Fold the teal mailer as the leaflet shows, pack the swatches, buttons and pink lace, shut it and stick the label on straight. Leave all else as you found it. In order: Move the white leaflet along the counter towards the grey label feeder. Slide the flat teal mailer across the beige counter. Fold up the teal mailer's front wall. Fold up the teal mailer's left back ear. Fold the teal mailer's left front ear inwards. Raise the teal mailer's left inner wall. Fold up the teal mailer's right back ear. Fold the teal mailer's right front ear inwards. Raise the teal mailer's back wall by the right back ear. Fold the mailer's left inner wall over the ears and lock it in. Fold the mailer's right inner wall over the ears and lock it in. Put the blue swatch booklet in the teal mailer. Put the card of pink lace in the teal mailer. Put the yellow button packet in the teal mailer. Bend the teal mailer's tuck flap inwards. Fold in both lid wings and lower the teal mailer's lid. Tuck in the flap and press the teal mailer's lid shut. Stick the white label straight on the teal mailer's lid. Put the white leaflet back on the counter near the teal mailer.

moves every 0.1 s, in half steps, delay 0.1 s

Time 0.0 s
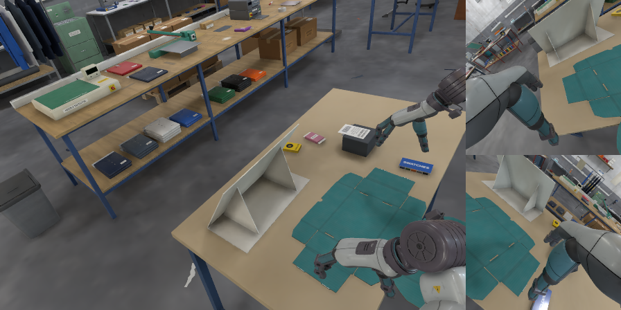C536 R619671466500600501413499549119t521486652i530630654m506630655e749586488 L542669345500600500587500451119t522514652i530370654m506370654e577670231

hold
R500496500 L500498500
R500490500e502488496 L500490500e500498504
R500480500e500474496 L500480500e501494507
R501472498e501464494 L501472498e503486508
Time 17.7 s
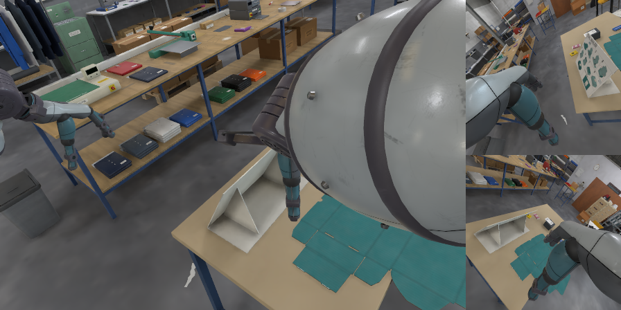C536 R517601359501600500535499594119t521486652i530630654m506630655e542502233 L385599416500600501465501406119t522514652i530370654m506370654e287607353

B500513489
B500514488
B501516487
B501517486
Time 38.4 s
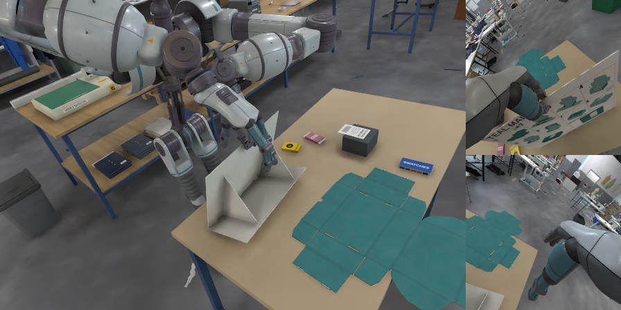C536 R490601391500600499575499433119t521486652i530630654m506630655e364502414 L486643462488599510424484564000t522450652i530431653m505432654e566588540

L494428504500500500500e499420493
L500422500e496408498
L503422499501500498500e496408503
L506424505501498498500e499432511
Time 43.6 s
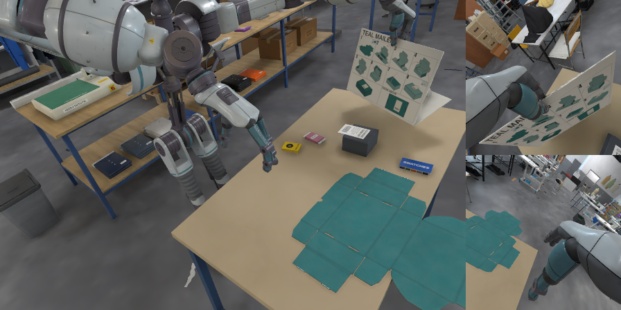C536 R491601391500600499575499433119t521486652i530630654m506630655e364502414 L651620571486599495406485469000t522450652i529431653m505433654e557572652

L500538500
L500538500
L500538500t500481492i500512495m501507496
L498538499499498502500
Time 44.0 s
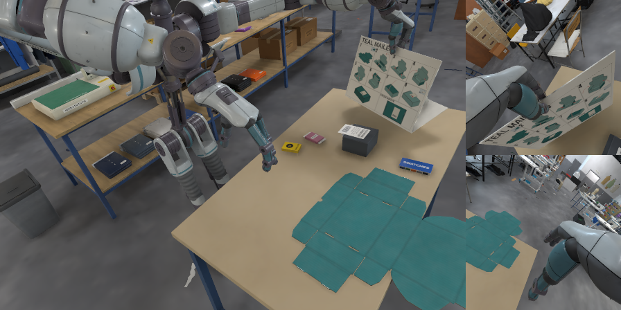C536 R490601391500600499575499433119t521486652i530630654m506630655e364502414 L651629571486599495406485469000t522450652i529431653m505433654e557574652

L498538499
L500536500
L500538500499500502500
L502536501
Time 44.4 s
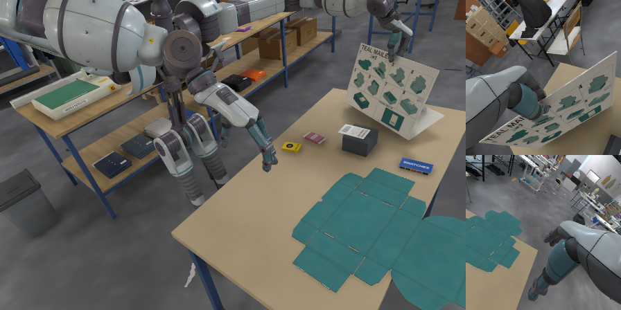C536 R490601391500600499575499433119t521486652i530630654m506630655e364502414 L651638571485599495406484469000t522450652i530432653m506433653e557575651

L506534501499500502500
L516528504498500504500
L527520509496500507500
L534514513497500510500e514496478
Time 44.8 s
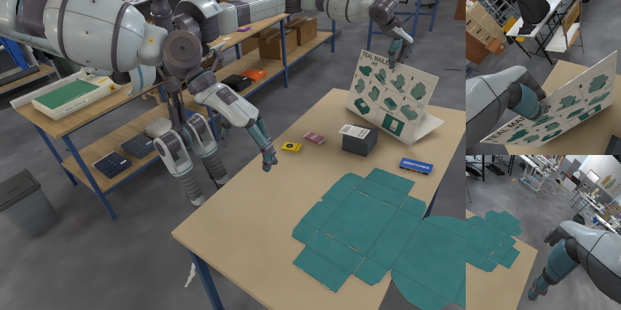C536 R490601391500600499575499433119t521486652i530630654m506630655e364502414 L653645571482598494407481469000t522450652i530432653m506433653e558577650

L538512513497500510500
L537510510496500507500
L532514512496500507500
L530514511499500506500
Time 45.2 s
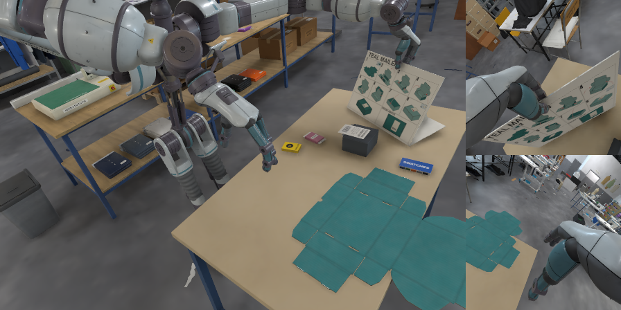C536 R490601391500600499575499433119t521486652i530630654m506630655e364502414 L661648574475596491409473470000t521450652i530432653m506432654e561577645

L531516509499500506500
L531516509499500506500
L529514508499500506500
L521512506498500504500
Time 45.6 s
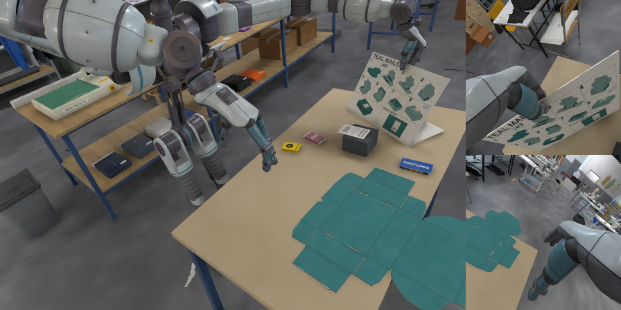C536 R490601391500600499575499433119t521486652i530630654m506630655e364502414 L667651576469594490410467470000t521450652i530432653m506432654e564579638

hold
hold
L499498502
hold
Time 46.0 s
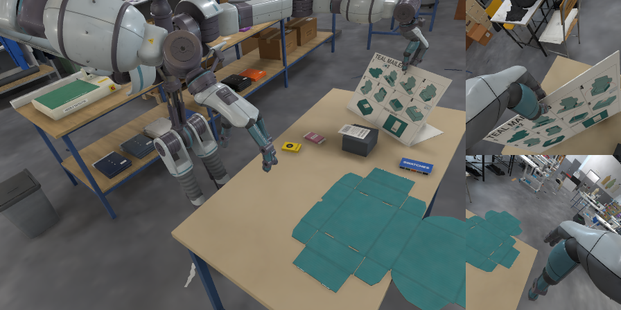C536 R490601391500600499575499433119t521486652i530630654m506630655e364502414 L669652577468594489411466471000t521450652i530432653m506432654e565579635

hold
hold
hold
L501498498
hold
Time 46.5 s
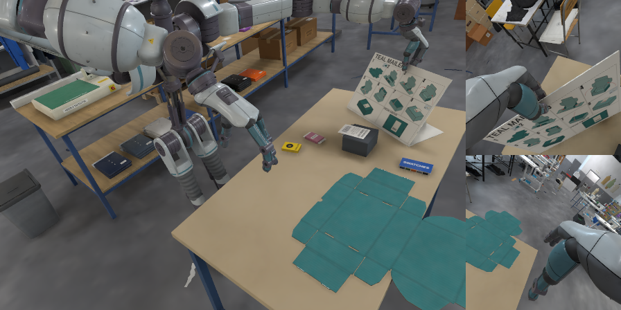C536 R490601391500600499575499433119t521486652i530630654m506630655e364502414 L670652577468594489411466471000t521450652i530432653m506432654e565579636

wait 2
L500500500t500491497i500506498m500504498
Lt500501500i500501500m500501500
Li500499500m500499500
hold
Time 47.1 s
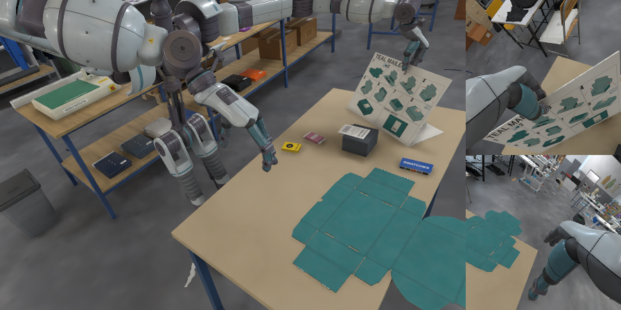C536 R490601391500600499575499433119t521486652i530630654m506630655e364502414 L670652577468594489411466471000t521451653i530431654m506431654e565579635

Lt500500499i500499500m500499500
Lt500501500i500499500m500499500
Lt500505500i500495500m500495500
Lt500511501i500489500m500489500
Lt500511501i500489501
Li500494501m500494500
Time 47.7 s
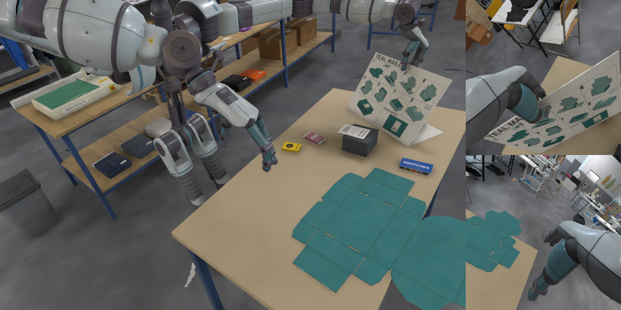C536 R490601391500600499575499433119t521486652i530630654m506630655e364502414 L670652577468594489411466471017t521459653i530422654m506423654e565579635

hold
Li500501500
Lt500501500
Li500501500
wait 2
L505474503t500503500i500497500m500497500
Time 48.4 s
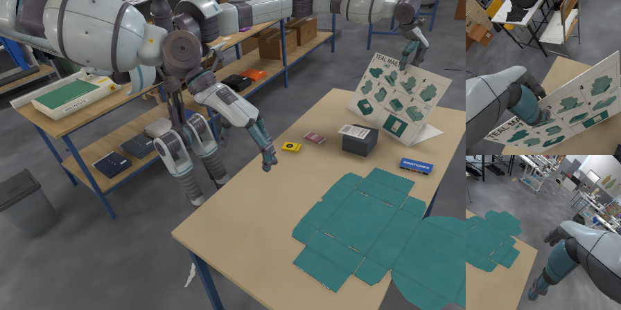C536 R490601391500600499575499433119t521486652i530630654m506630655e364502414 L670652577468594489411466471025t521464653i530419654m506419654e565579635

L510446503502500496500t500502500i500498500m500498500
L498430499503500495500t500505500i500495500m500495500
L479434494504500493500t500502500i500499500m500499500
L443452484503500490500t500505500i500496500m500496500e477480549
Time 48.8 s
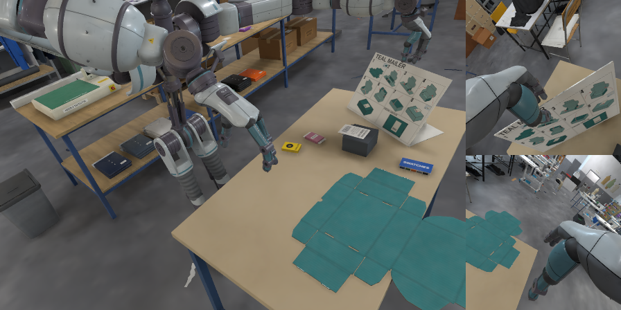C536 R491601391500600499575499433119t521486652i530630654m506630655e364502414 L670641577471595490410469470032t521468653i530416655m506415654e565577636

L409476471504500488500t500502500i500499500m500499500
L394490466504502488500t500505500i500496500m500496500
L395494464503504490500t500501500i500499500m500499500
L407504454502512492500t500504500i500496500m500496500
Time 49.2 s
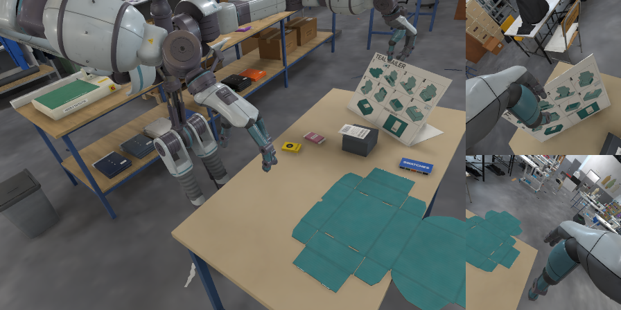C536 R490601391500600499575499433119t521486652i530630654m506630655e364502414 L648635570481598494407480470040t521472653i530412655m506412654e556575652

L421514444498526495500t500505500i500495500m500495500
L449526438497540496500
L475536435496550498500t501501500i500499500m500499500
L486540432494554499500t501501500i500499500m500499500
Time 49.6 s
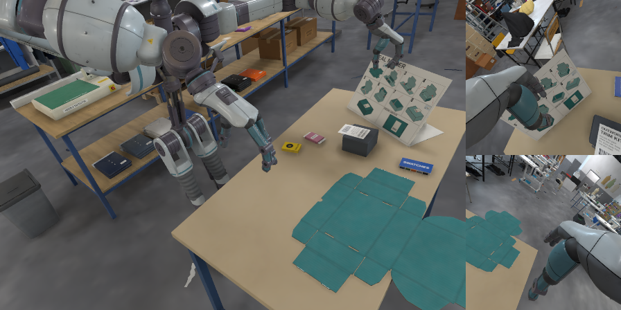C536 R490601391500600499574499433119t521486652i530630654m506630655e364502414 L636640557485599497401485497048t521476653i530408655m505408654e555576654

L489540434492554498500
L488538435492554498500e510502485
L488538435492556498500i500501500m500501500
L489536434493556496500i500501500m500501500
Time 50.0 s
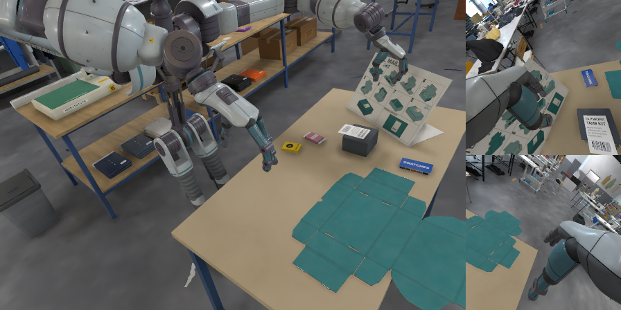C536 R490601391500600499575499433119t521486652i530630654m506630655e364502414 L634648543486599499408487538049t522477653i530407655m505407654e557577651

L489540434493554496500
L489540434492554498500
L489538434492554498500
L488540435493554496500t500499500
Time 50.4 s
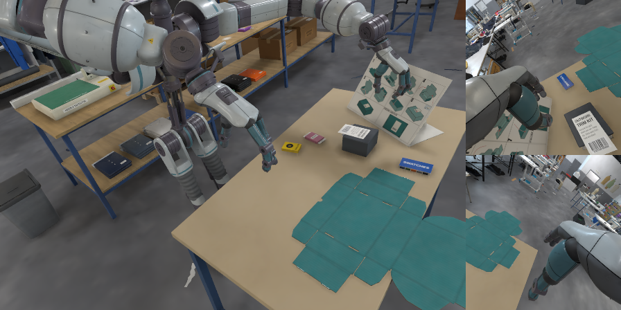C536 R490601391500600499575499433119t521486652i530630654m506630655e364502414 L631655530487599501428490568049t522477653i530408655m505408654e560580645

L488538435493556496500e523516451
L486538435493556496500e524518445
L489536434493554496500e525526439
L489540434492554498500m500501500e525534434
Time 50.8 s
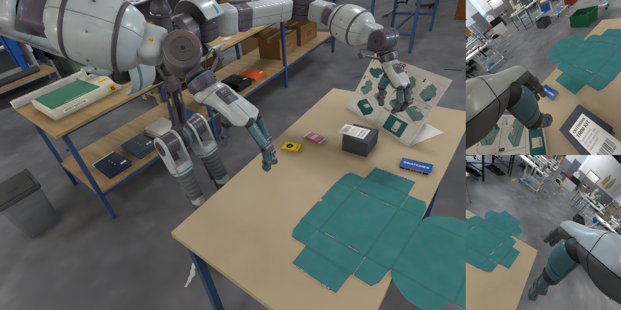C536 R490601391500600499575499433119t521486652i530630654m506630655e364501414 L628663516491600501462496592048t522476653i530408655m505408654e565583634

L488540435492554498500
L488536435495554497500
L488534435496554495500
L486538436496554495500t500496500i500502500
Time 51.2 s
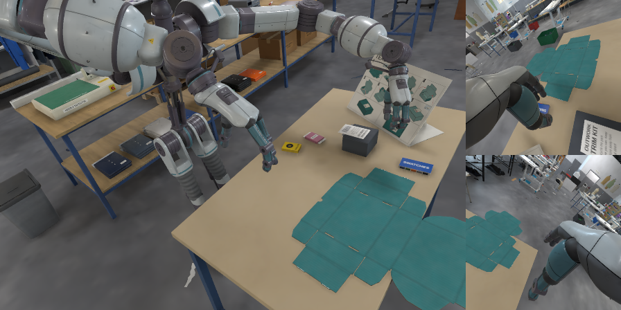C536 R491601391500600499575499433119t521486652i530630654m506630655e364502414 L626671502493600500502500600047t522476653i530408655m506409654e570592619

L486540436495554497500t500499500i500501500
L488536435495554497500e506534393
L488536435496552495500e502528386
L489532438496550495500e498524386
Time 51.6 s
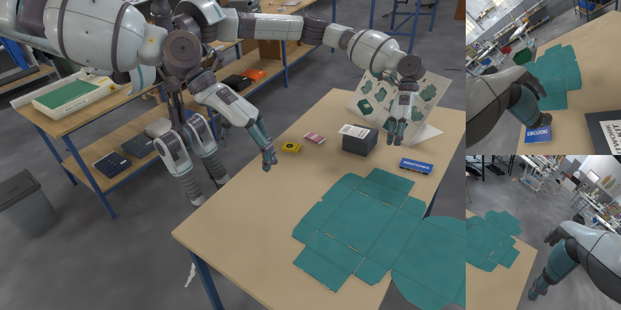C536 R490601391500600499574499433119t521486652i530630654m506630655e364502414 L623680488495600498542504591045t522475653i530409655m506409654e573601597

L489534447496546495500e493522391
L492524460497534496500
L496510473499522497500
L499506488
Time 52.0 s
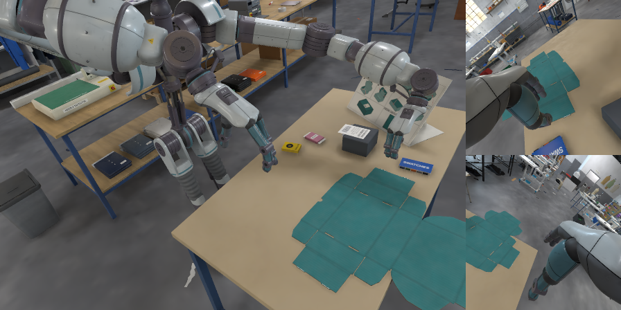C536 R490601391500600499575499433119t521486652i530630654m506630655e364502414 L621686477496600496568506574046t522475653i530409655m506409654e571606575

L501504498500502500500
hold
hold
L500500500
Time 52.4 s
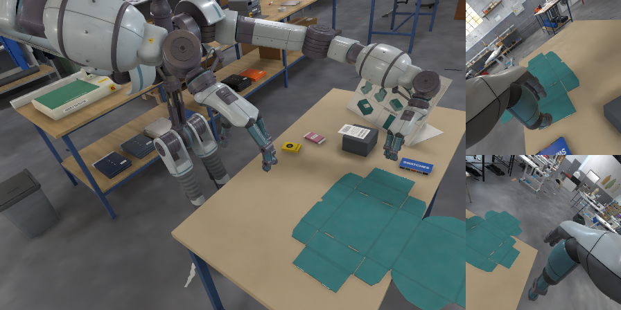C536 R490601391500600499575499433119t521486652i530630654m506630655e364502414 L621686476496600496569506572046t522475653i530409655m506409654e571606570

Ri499500500m500492500
Ri496500500m500468494
Ri493500499m501438471
Ri493500499m502437446
Rm502462452
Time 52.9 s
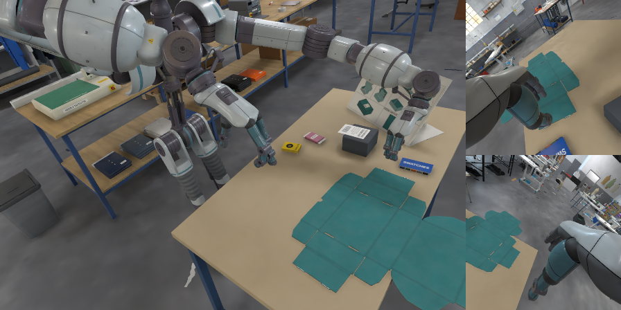C536 R490601391500600499575499433097t521486652i524629653m506579637e364502414 L621686476496600496569505572046t522475653i530409655m506409654e571606571

hold
Rm501497491
Rm501499494
hold
